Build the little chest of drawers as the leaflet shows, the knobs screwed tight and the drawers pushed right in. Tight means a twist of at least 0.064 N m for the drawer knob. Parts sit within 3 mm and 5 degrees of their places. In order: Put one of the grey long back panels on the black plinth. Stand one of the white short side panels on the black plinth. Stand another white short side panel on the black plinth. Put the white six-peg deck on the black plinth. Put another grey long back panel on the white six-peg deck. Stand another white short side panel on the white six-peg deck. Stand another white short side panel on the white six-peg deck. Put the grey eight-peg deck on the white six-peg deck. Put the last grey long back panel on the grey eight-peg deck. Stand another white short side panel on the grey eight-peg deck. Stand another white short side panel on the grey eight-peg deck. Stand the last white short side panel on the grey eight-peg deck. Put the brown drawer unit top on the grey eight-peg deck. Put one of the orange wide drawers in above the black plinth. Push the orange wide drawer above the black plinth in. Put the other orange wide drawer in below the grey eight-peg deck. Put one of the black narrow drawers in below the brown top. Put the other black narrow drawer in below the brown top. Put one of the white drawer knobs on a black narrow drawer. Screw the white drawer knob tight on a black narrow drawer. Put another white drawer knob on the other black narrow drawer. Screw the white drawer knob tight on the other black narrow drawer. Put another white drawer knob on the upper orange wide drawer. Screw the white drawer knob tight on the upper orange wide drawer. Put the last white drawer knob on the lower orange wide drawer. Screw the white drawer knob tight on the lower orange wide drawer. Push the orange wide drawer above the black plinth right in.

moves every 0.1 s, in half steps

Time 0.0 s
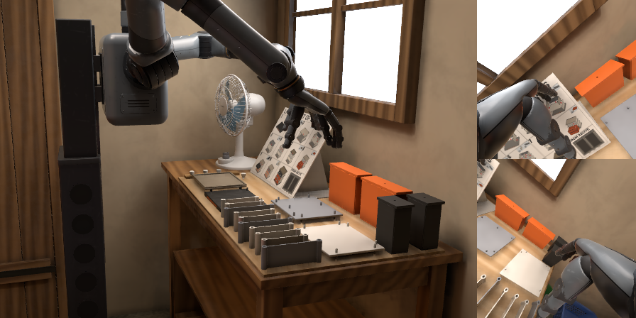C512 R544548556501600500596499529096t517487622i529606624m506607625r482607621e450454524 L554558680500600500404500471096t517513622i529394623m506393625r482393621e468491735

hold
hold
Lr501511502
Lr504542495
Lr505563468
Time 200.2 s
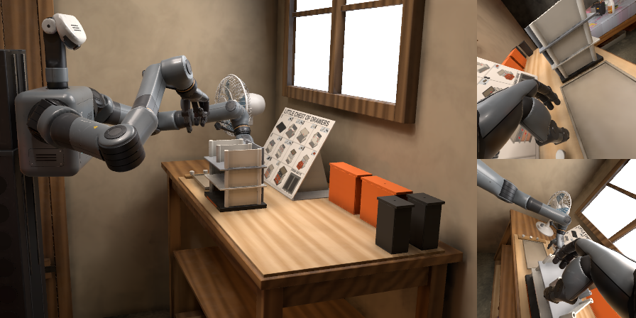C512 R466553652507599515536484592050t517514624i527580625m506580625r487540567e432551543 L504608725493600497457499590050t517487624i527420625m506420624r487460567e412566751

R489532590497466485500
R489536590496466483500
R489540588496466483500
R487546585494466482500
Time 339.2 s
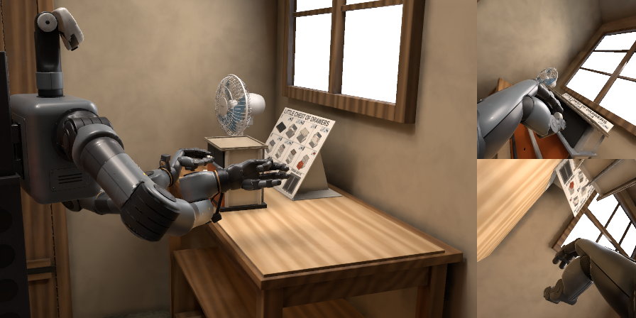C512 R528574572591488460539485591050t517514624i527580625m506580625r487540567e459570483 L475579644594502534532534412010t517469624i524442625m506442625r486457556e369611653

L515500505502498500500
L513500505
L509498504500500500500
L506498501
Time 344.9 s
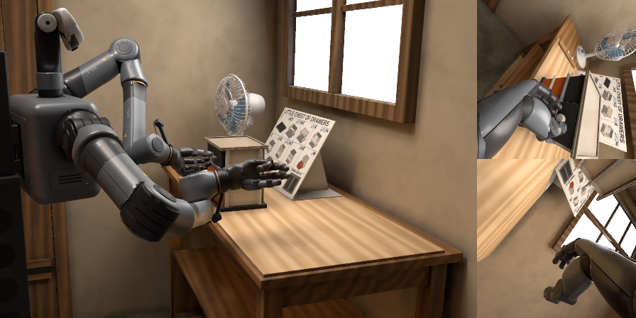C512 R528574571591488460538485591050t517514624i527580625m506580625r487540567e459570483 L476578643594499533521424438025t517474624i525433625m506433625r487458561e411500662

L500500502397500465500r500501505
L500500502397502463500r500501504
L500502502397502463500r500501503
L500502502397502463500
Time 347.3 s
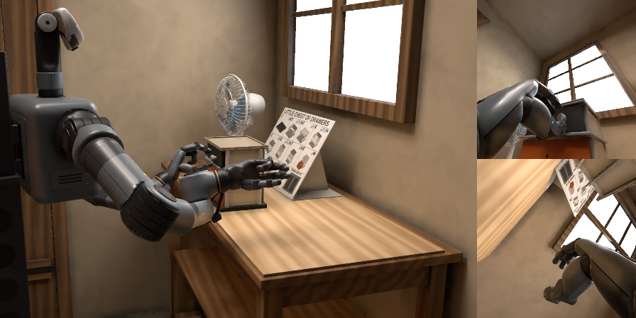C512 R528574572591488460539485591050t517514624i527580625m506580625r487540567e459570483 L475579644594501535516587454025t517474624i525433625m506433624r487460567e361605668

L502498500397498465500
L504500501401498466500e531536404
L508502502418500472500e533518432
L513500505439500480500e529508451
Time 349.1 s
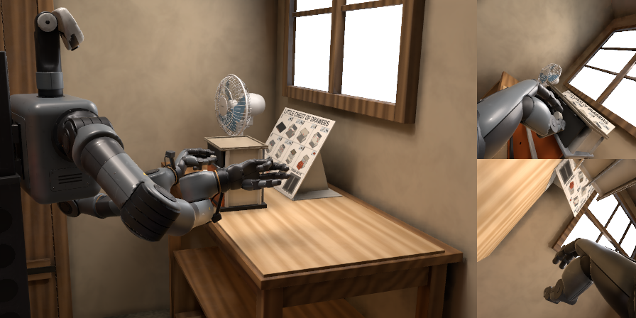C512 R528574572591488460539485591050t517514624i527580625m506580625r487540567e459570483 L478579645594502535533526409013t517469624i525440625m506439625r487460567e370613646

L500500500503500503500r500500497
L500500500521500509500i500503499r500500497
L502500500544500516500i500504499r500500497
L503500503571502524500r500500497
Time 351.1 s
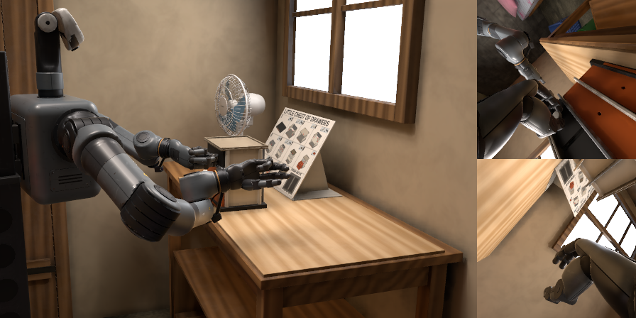C512 R528574572591488460539485591050t517514624i527580625m506580625r487540567e459570483 L480578646594499533467481593011t517467623i525440624m506440624r487458557e360548702

L500498502578500527500e550390495
L500500502584498529500e558406486
L500502498592498530500e577406474
L498504498599500534500
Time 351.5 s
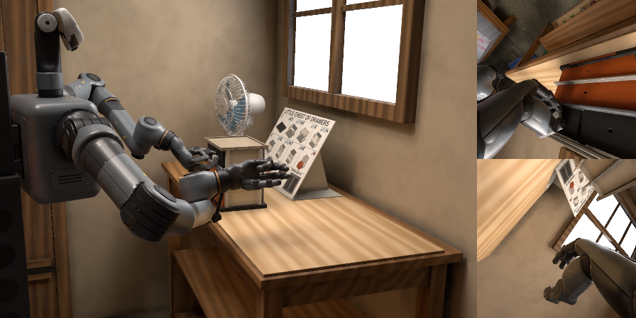C512 R527574572591488460539485591050t517514624i527580625m506580625r487540567e459570483 L481578646595498532479420557011t517467623i525440624m506440624r487458557e372526699

L498502498603500537500
L500500498604498537500
L500500498604498537500
L500502498605498535500
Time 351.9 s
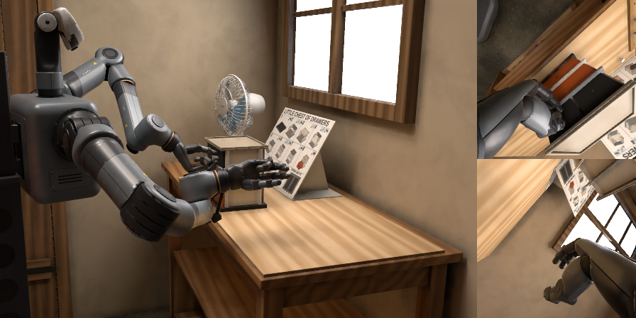C512 R527574571591488459539485591050t517514624i527580625m506580625r487540567e459570483 L481578645595500530505401484011t517467623i525440624m506440624r487458557e394506683

L500502498605498535500
L500502498603498535500
L500502498603498535500
L501502496603500533500
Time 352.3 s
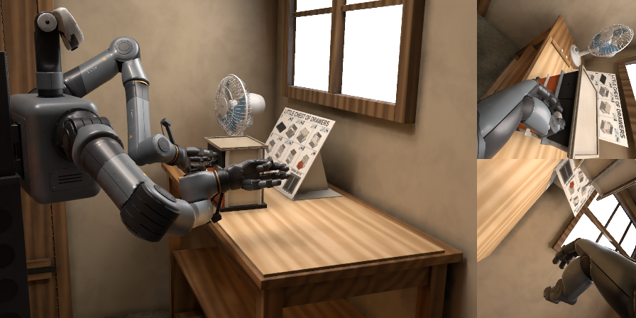C512 R527574571591488459539485591050t517514624i527580625m506580625r487540567e459570483 L480578645595501530526445421011t517468623i525441624m506440624r487458557e413500657

L501502496590500528500
L501502494569500521500
L499504494542500513500
L499502496517500506500
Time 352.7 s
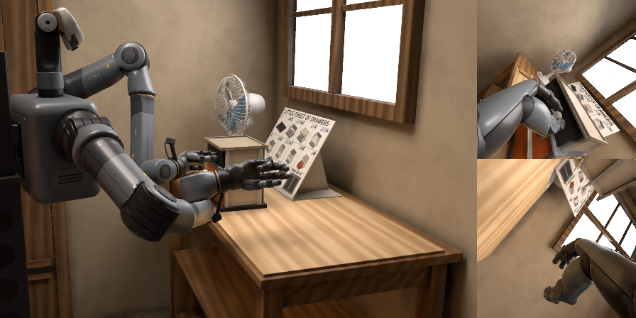C512 R528574572591488460539485591050t517514624i527580625m506580625r487540567e459570483 L480578644595502531531498405011t517467623i525440624m506440624r487458557e421503641

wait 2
Lt500493498i500503499m500503499r500499499
Lt500498500i500501500m500501500r500499500
Lt500501500i500499500m500499500r500501500
Lt500502500i500499500m500499500r500501501
L500502500t500502500i500498500m500498500
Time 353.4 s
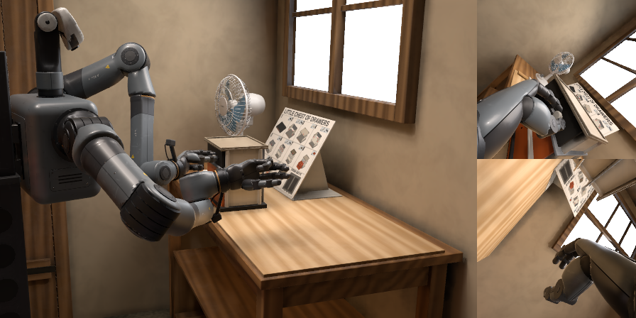C512 R528574572591488460539485591050t517514624i527580625m506580625r487540567e459570483 L480578644595502531531499405014t517469624i525438625m506438625r487458557e421504640

Lt500503500i500498500m500498500
Lt500504500i500496500m500495500r500500502
Li500496500r500501505
Lr500501505
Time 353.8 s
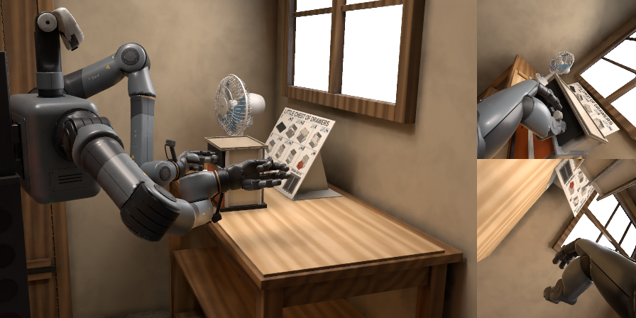C512 R528574572591488460539485591050t517514624i527580625m506580625r487540567e459570483 L480578644595502531531499405022t517473624i525434625m506434625r487459560e421504640

Lr500501506
hold
Lr500500503
L498500500496500499500
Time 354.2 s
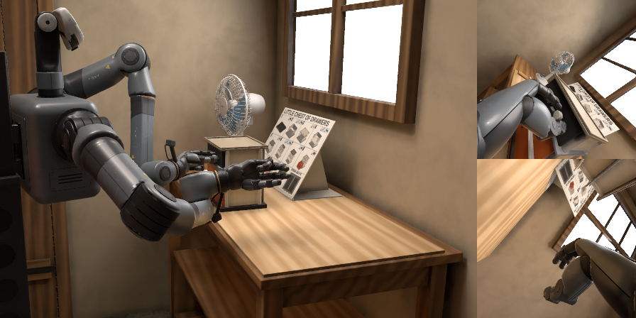C512 R528574572591488460539485591050t517514624i527580625m506580625r487540567e459570483 L480578644595502531531499405024t517473623i525433625m506433625r487460566e421504640

L491500496477500493500r500500501
L487498495456500484500
L486498497431500477500
L490500500412500471500
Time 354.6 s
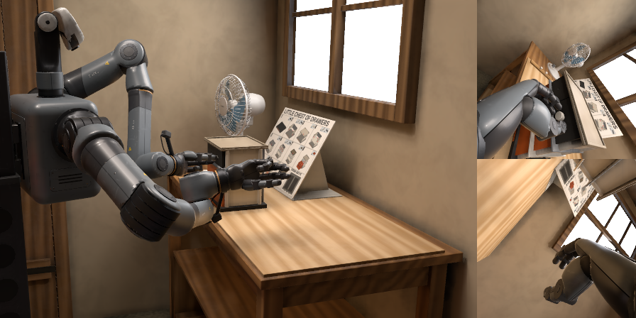C512 R528574571591488460539485591050t517514624i527580625m506580625r487540567e459570483 L478578643595501531529467410024t517473623i525433625m506433625r487460566e417501650

L494500501404500469500
L498500502403500468500
L500500502403500466500
L500500502403500466500
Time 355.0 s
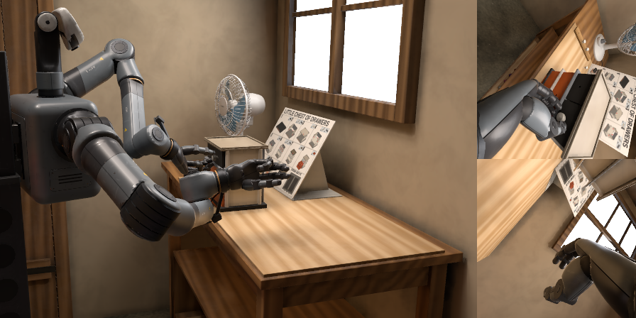C512 R528574571591488460538485591050t517514624i527580625m506580625r487540567e459570483 L478578644595500532514411457024t517473623i525433625m506433625r487460566e402502674

L500500502403500468500
L500500502408500470500
L498500502426502475500
L500502500449502483500
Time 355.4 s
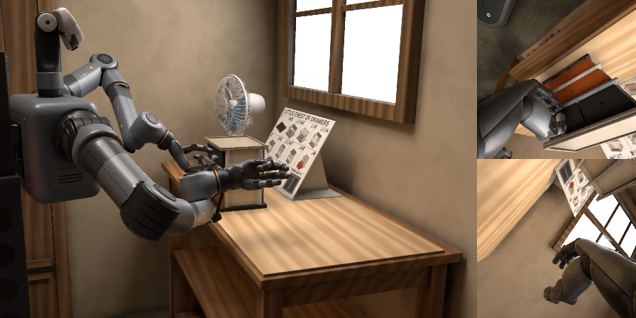C512 R528574572591488460538485591050t517514624i527580625m506580625r487540567e459570483 L477578645594500533493403521024t517473623i525433625m506433625r487460566e383514693

L500502500475502491500e472522516
L500502500493502496500
hold
hold
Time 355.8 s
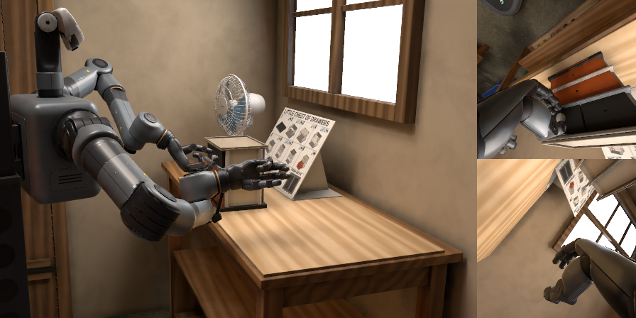C512 R528574571591488460539485591050t517514624i527580625m506580625r487540567e459570483 L477578645595500532488406533024t517473623i525433625m506433625r487460566e379517695

hold
Le507472487
Le514448474
Le515440468
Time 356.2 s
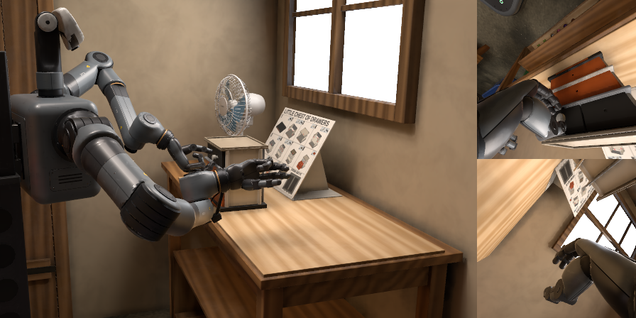C512 R528574572591488460539485591050t517514624i527580625m506580625r487540567e459570483 L477578645595499532488406532024t517473623i525433625m506433625r487460566e380511693

Le514442464
L500500502e512442462
L499500504e513444458
L500500502500498500500e516446454
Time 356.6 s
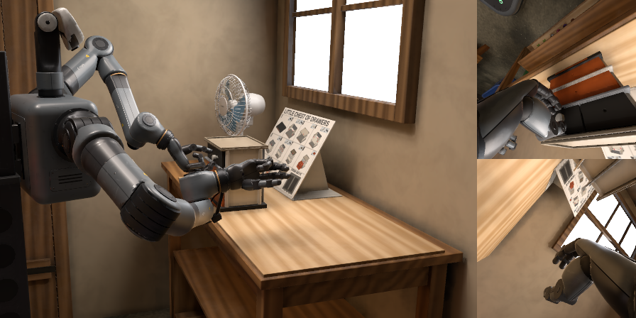C512 R528574572591488460539485591050t517514624i527580625m506580625r487540567e459570483 L477578645595499532488406533024t517473623i525433625m506433625r487460566e383499685

L500500502e512458462
hold
hold
L500500500496500499500
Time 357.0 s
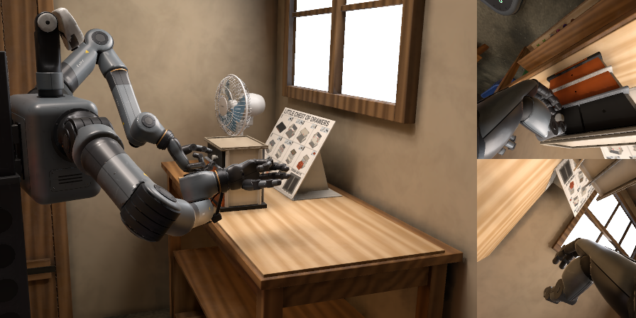C512 R528574571591488460539485591050t517514624i527580625m506580625r487540567e459570483 L478578645595499532488406533024t517473623i525433625m506433625r487460566e385493680

L500500498479500493500
L500502498458500487500
L500502500437500478500e442596579
L500500500424500473500
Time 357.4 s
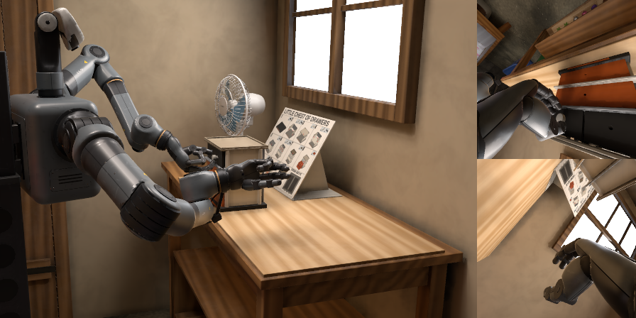C512 R528574572591488460538485591050t517514624i527580625m506580625r487540567e459570483 L478578645594500533477426563024t517473623i525433625m506433625r487460566e377506691

L500502500420502472500e426632568
L500502502420502472500
L500502502420500472500e445622529
L500502502419500470500
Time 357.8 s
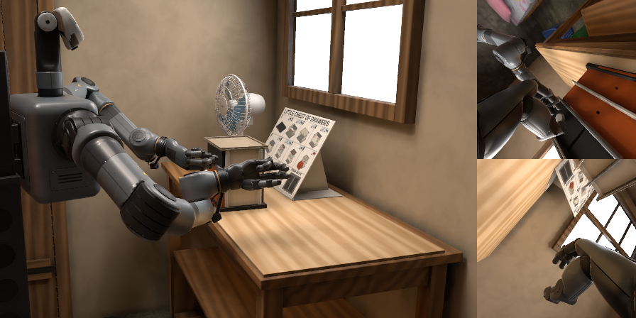C512 R528574572591488460538485591050t517514624i527580625m506580625r487540567e459569483 L478578645594500534467481592024t517473623i525433625m506433625r487460567e364533702

Re502500500 L500502500417500469500e481586504
L500502498409500468500
L501496494401502464500e523578491
L501498496397502463500
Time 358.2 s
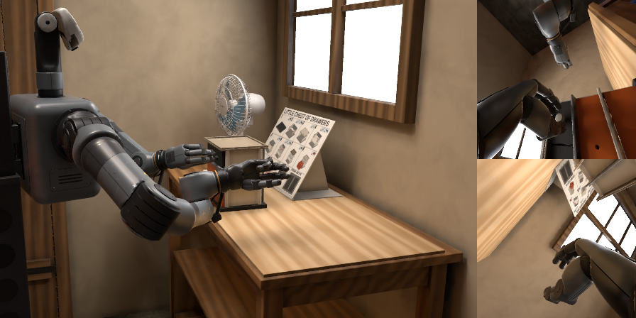C512 R528574572591488460538485591050t517514624i527580625m506580625r487540567e459569483 L477579645594501534469543585024t517473623i525433625m506433625r487460567e363551702

L500498498396500463500
L498498500394498462500e534606465
L498498500394498462500
L500498498396498463500
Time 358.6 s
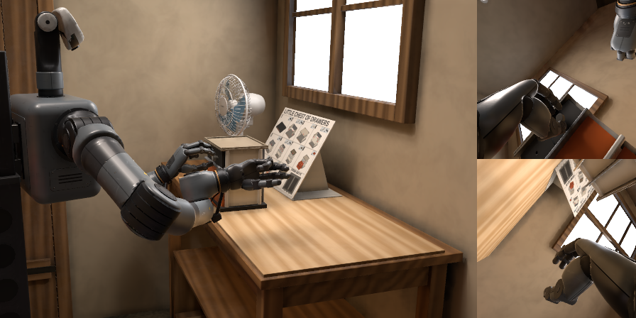C512 R528574572591488460539485591050t517514624i527580625m506580625r487540567e459569483 L477579645595501533490596527024t517473623i525433625m506433625r487460567e369572695

L500498500395496465500e531600435
L500498500393496464500
L498498500395498465500
L498500502393498464500e520578416
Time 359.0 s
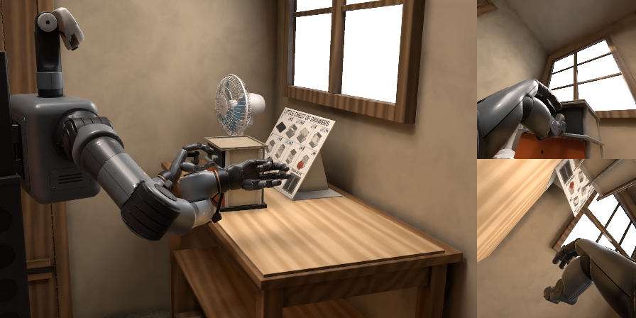C512 R528574572591488460539485591050t517514624i527580625m506580625r487540567e459569483 L477579645595501533518580443024t517473623i525433625m506433625r487460567e374592680

L500500502395496465500
L508500502410496470500
L513498505429498476500e505546421
L513500505458498487500e496534442
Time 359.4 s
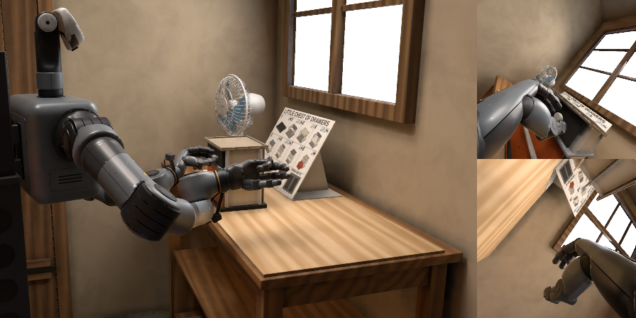C512 R528574571591488460539485591050t517514624i527580625m506580625r487540567e459569483 L479579646594502534532529410024t517473623i525433625m506433625r487460567e377605662

L507500504e495518466
L503500503498500500500e497508487
hold
L500500500
hold
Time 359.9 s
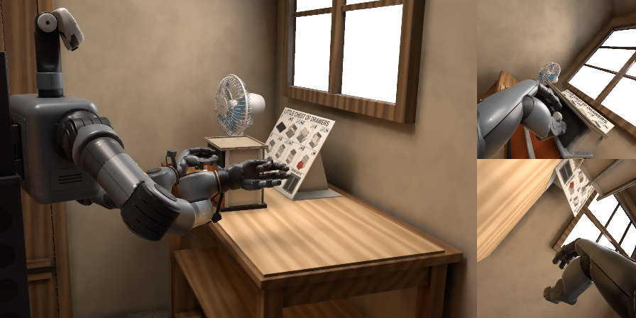C512 R528574572591488460539485591050t517514624i527580625m506580625r487540567e459569483 L479579646594502534532526409024t517473623i525433625m506433625r487460567e376607658

Lt500499500i500501500m500502500
Lt500495500i500505500m500505500
Lm500505500
Lt500496500i499506500m500506500
Lt500496500i499506500m500506500
